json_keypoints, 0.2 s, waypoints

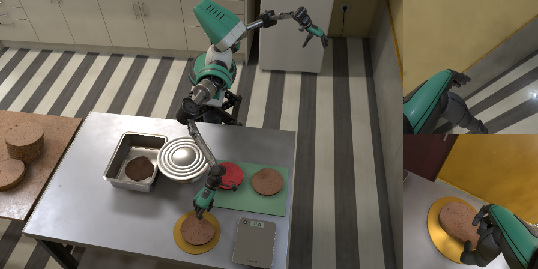R 131 -891 54, -11 -20 -97, -41 -88 23, 21, tips 17 22 107, 17 72 108, 7 44 74, -10 41 65, -22 40 59. L 573 167 248, 0 0 -100, -100 0 0, 96, tips 15 12 123, 21 -106 124, 4 -106 125, -13 -107 122, -28 -104 102. Base. Camera 437 -1683 1566, -21 63 -75, 97 21 -9
{"right": {"points": [144.0, -866.3, 170.5, 139.7, -872.6, 49.0, 123.0, -909.0, 58.5], "thumb": [16.9, 21.9, 106.6], "index": [16.6, 72.1, 107.6], "middle": [6.6, 43.9, 74.3], "ring": [-9.9, 40.8, 65.1], "little": [-21.8, 39.8, 58.7]}, "left": {"points": [572.6, 167.3, 367.7, 514.5, 167.3, 247.8, 630.5, 167.4, 247.7], "thumb": [15.1, 12.0, 123.1], "index": [21.1, -105.6, 124.2], "middle": [4.0, -106.2, 125.3], "ring": [-12.5, -106.9, 121.5], "little": [-28.1, -104.4, 102.2]}, "base": [0.0, 0.0, 0.000]}

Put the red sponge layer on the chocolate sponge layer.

{"right": {"points": [152.3, -836.1, 184.2, 149.1, -842.7, 62.7, 133.1, -879.1, 72.0], "thumb": [17.2, 22.2, 106.9], "index": [16.6, 72.8, 107.3], "middle": [6.6, 43.9, 74.4], "ring": [-9.9, 39.9, 66.1], "little": [-20.8, 38.8, 59.7]}, "left": {"points": [572.3, 167.4, 367.8, 514.2, 167.3, 247.8, 630.2, 167.5, 247.8]}, "base": [0.1, 0.0, 0.000]}
